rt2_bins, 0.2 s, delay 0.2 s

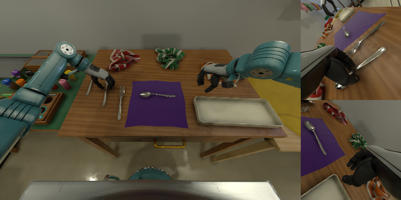R 493 -234 928, 0 0 -100, 94 34 0, 28, tips 15 25 124, 21 68 125, 4 68 125. L 567 240 839, -1 -1 -100, -4 100 -1, 27, tips 15 -26 125, 21 -68 125, 4 -68 125. Base. Head 0 55. Camera 165 0 1291, 57 0 -82, 0 -100 0

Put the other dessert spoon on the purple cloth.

0 128 128 128 128 128 128 182 128 128 128 128 128 128 128 128 128 128 128 128 128 128 128 229 128 125 128 128 131 128 128 131 128 128 128 128 128 128
